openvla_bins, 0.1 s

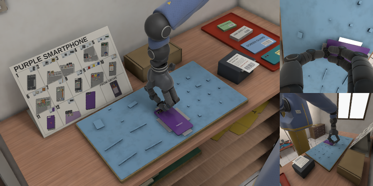R 84 43 1381, 7 73 68, 71 45 -55, 9, tips 0 -17 159, 15 15 161, -15 14 160. Camera 1034, -8 -73 -68

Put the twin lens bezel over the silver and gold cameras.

127 133 127 128 134 133 0 128 128 128 128 128 128 128 128 128
